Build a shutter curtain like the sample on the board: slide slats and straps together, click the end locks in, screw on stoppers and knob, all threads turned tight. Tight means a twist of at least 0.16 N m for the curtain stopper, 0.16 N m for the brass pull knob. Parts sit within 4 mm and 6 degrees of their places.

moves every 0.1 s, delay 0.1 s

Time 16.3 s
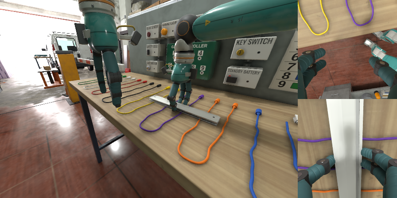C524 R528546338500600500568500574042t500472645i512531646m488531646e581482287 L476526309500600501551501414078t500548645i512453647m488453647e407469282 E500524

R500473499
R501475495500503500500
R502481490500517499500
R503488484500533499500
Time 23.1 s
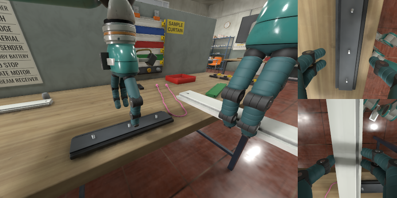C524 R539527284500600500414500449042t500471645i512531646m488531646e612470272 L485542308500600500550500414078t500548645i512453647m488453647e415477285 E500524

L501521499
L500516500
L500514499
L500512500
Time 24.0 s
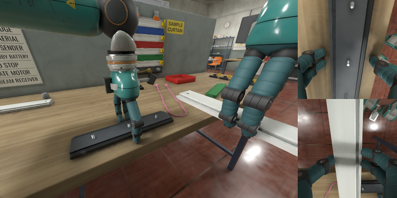C524 R539527284500600500414500449042t500471645i512531646m488531646e612470272 L486549307500600501550501413078t500548645i512453647m488453646e415482285 E500524

L500501500
L500500500t500495500i500504500m500504500
Lt500494500i500505500m500505500
hold
Lt500495500i500505500m500505500
Lt500495500i500505500m500505500
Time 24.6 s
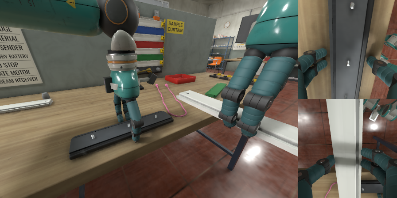C524 R539527284500600500414500449042t500471645i512531646m488531646e612470272 L486549307500600501550501413070t500543645i512457647m488456646e415482285 E500524

Li500505500m500505500
Lt500495500i500505500m500505500
Lt500500501i500505500m500505500
Lt500501500i500505500m500505500
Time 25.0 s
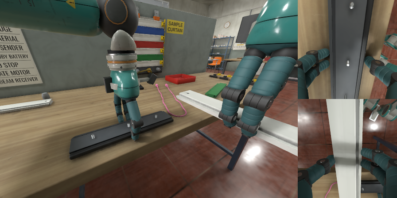C524 R539527284500600500414500449042t500471645i512531646m488531646e612470272 L485549307500600501550500413061t500540646i512462647m488462646e415482285 E500524

Lt500499500i500501500m500501500
Lt500485497i500509499m500509499
Lt500471493i500519497m500519497
Lt500463488i500527494m500527494
Lt500466488i500528493
Lt500465487i500530492m500529493
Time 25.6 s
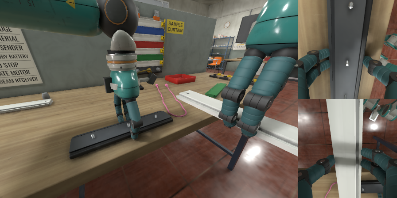C524 R539527284500600500414500449042t500471645i512531646m488531646e612470272 L486549307500600501550501413056t500535645i512462646m488462646e415482285 E500524

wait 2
R508500498500501500500 L500491500
R517500497500502500500 L500483501
R518500496500502501500 L500479506500495500500
R515501496 L499481512499488500500
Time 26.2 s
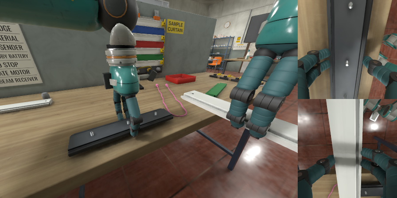C524 R544527283500600500413500451042t500471645i512531646m488531646e617469267 L485544308500600501552500415056t500535645i512462646m488462646e415479285 E500524

R509501498500501500500 L497489524499476500500
L496496536500464500500
L495499542500458500500
L495499544500456500500
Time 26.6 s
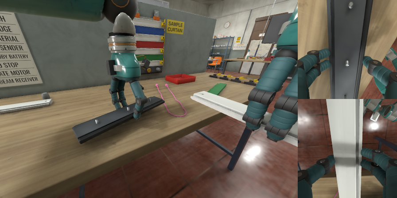C524 R547527282500600500412500452042t500471645i512531646m488531646e619469265 L483541322500600500587500450056t500535645i512462646m488462646e419478286 E500524

L496499544500456500500
L495499545500456500500
L495500544500457500500
L496501540500459500500
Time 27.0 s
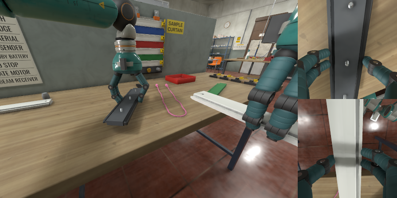C524 R547527282500600500412500452042t500471645i512531646m488531646e619469265 L481541340500600499600500507056t500535645i512462646m488462646e429479289 E500524

L497503529500468500500
L498506519501479500500
L499509511501490500500
L500511505
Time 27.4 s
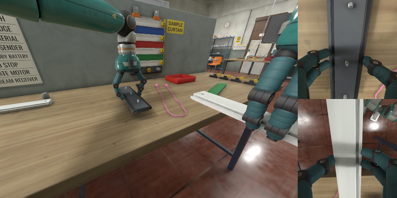C524 R547527282500600500412500452042t500471645i512531646m488531646e619469265 L480544351501600500588500547056t500535645i512462646m488462646e439480289 E500524

L500512502
L500511501
hold
L500502499t500474492i500523495m500523495
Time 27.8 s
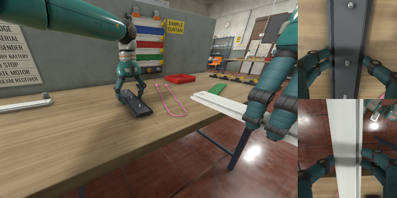C524 R547527282500600500412500452042t500471645i512531646m488531646e619469265 L479549352501600500588500548056t500535645i512462646m488462646e440482289 E500524

Lt500491498i500508499m500508499
L500501500500499500500t500501500i500499500m500499500
Lt500502500i500497500m500498500
Lt500502500i500496500m500496500
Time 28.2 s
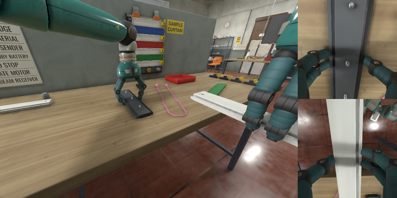C524 R547527282500600500412500452042t500471645i512531646m488531646e619469265 L480549352500600500588500548059t500538645i512462646m488461646e441482289 E500524

Lt500503500i500495500m500495500
Lt500510500i500489500m500489500
Li500488500m500489500
Li500489500m500490500
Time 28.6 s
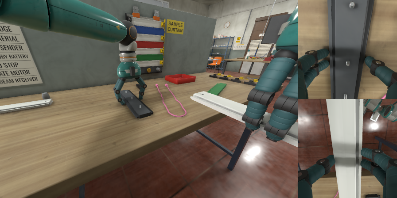C524 R547527282500600500412500452042t500471645i512531646m488531646e619469265 L480549352500600500588500548076t500546645i512454646m488453646e440482289 E500524

Lt500502500i500492500m500493500
L500501500
Lm500498500
Li500499500
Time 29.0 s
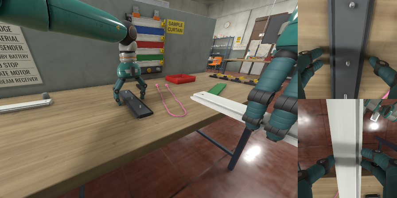C524 R547527282500600500412500452042t500471645i512531646m488531646e619469265 L480549352500600500588500548083t500548645i512448647m488448646e441482289 E500524

Li500500501m500501500
Li500501501
Lm500502500
Li500502500m500505500
hold
Li500503500m500504500
Rt500525491 L500501500i500504501
R497501500 L500498500
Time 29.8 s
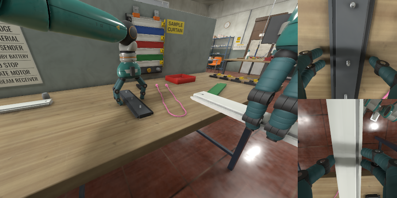C524 R547527282500600500412500452042t500471645i512531646m488531646e619469265 L479549352500600500587500548081t500548645i512449647m488452646e440482289 E500524

R490504500 L500488500i500504501
R481507500 L499478500500501500500t500497500i500506500m500506500
R471511500 L495474499500503500500
R463515500 L488478497500507499500t500497500
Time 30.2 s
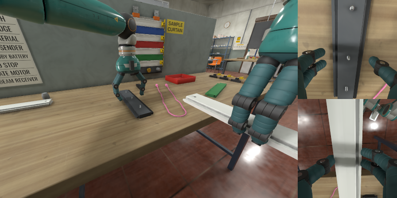C524 R537531282500600500412500452042t500471645i512531646m488531646e612473272 L478540352500600500589500545073t500546645i512455647m488457646e438478290 E500524

R459516500 L473485493500515499500t500498500i500504499m500504500
R457516500 L461491490500522500500t500498500i500505499
R456517499 L453494488500526500500t500496500i500504500
R458517499 L451495487500528500500t500494500i500504500m500504500
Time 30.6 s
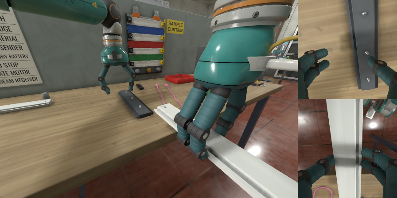C524 R520538282500600500412500452042t500471645i512531646m488531646e594481283 L463536348500600500598500518067t500544645i512459646m488460646e420476287 E500524

R462515500 L449494486500529500500t500499500i500501500m500500501
R467513500e468507510 L449494486500530500500t500499500
R476509499 L449494486501530500500m500499500
R485505499 L450494486501529500500
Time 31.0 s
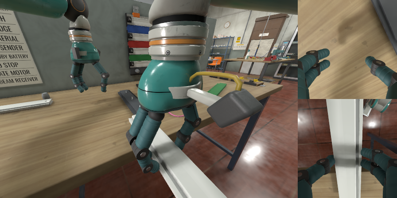C524 R506543282500600500412500452042t500471645i512531646m488531646e579485287 L441534341500600501596500473064t500541645i512460646m488460647e400473279 E500524

R494503500 L450494486500529500500
L450494487500529500500
L449494487500529500500
L449494487500529500500
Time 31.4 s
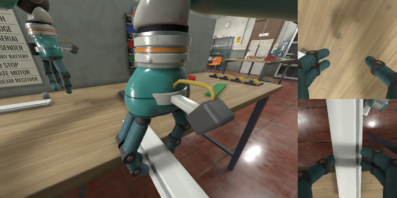C524 R504544282500600500412500452042t500471645i512531646m488531646e578485288 L419531335501600501576500435064t500541645i512460646m488460647e385471268 E500524

L449494486500530501500
L450495486500529501500
L453494488500527500500
L458495489500525500500
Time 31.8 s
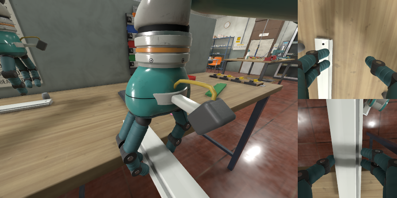C524 R504544282500600500412500452042t500471645i512531646m488531646e578485288 L397528329501600500542500409064t500541645i512460646m488460647e376468257 E500524

L469497492500519500500
L481498495500511500500
L492499498500505500500
L498500500
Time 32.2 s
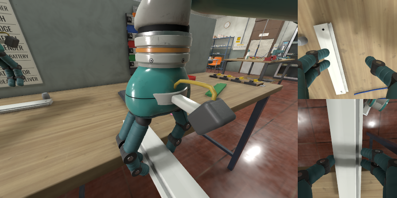C524 R504544282500600500412500452042t500471645i512531646m488531646e578485288 L387527326501600500523500403064t500541645i512460646m488460647e373467253 E500524

hold
L500500500
R500501501499500500500
R502505503497500499500
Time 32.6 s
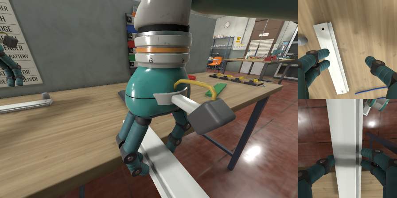C524 R504545283500600499412499452042t500471645i512531646m488531646e578485288 L387527326501600500523500403064t500541645i512460646m488460647e373467253 E500524

R504508505496501499500
R502509505
R499507506
R496504506
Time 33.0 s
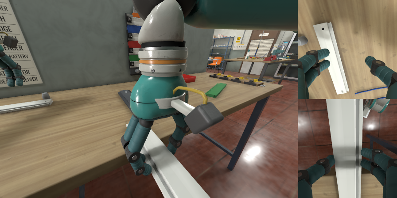C524 R505548285501600496412499453042t500471645i512531646m488531646e578487287 L387527326501600500523500403064t500541645i512460646m488460647e373467253 E500524

R496501506
hold
hold
hold
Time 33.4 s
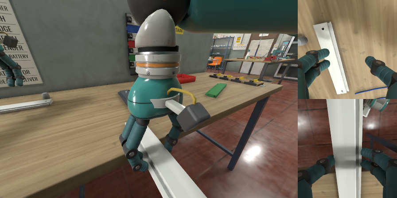C524 R504548286501600496412499453042t500471645i512531646m488531646e577487287 L387527326501600500523500403064t500541645i512460646m488460647e373467253 E500524

R499500503
R497500507
R495499509
R494499510
R494500512
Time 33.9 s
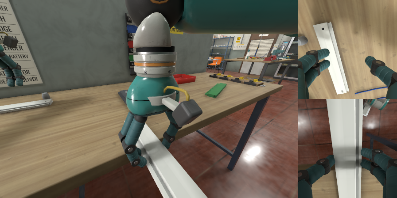C524 R502548290501600496412499453042t500471645i512531646m488531646e575487288 L387527326501600500523500403064t500541645i512460646m488460647e373467253 E500524

R494500512
R496500508
hold
hold
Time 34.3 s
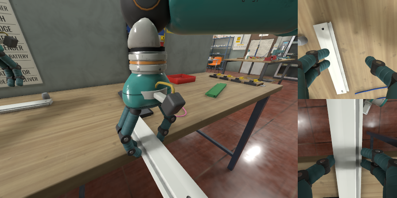C524 R500548293501600496412499453042t500471645i512531646m488531646e573487288 L387527326501600500523500403064t500541645i512460646m488460647e373467253 E500524

hold
R496500508
R491500516501500499500
R488501520
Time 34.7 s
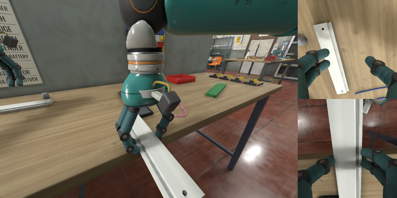C524 R498549298501600497412500453042t500471645i512531646m488531646e571487289 L387527326501600500523500403064t500541645i512460646m488460647e373467253 E500524

R487501523
R487501524
R488500523
R490500519
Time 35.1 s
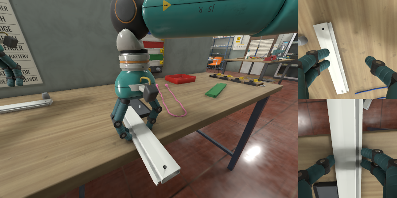C524 R493549307501600497412500453042t500471645i512531646m488530646e563486290 L387527326501600500523500403064t500541645i512460646m488460647e373467253 E500524

R491500515
R495500509
hold
R500500500
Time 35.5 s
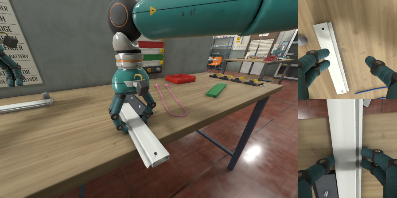C524 R491549311501600497412500453042t500471645i512531646m488530646e560486290 L387527326501600500523500403064t500541645i512460646m488460647e373467253 E500524

Rt500525492i500477493
Rt500519495i500483496m500483496
Rt500507499i500494499m500494499
R500499500t500500499i500501500m500501500
Rt500499499i500502500m500502500
Rt500498499i500504500m500503500
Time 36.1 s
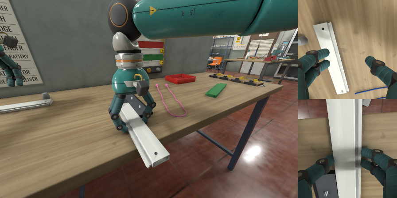C524 R491549311501600497412500453046t500469645i512532646m488532646e560486290 L387527326501600500523500403064t500541645i512460646m488460647e373467253 E500524

Rt500497500i500504500m500504500
Rt500492500i500506500m500506500
Ri500504500m500504500
Rt500495500
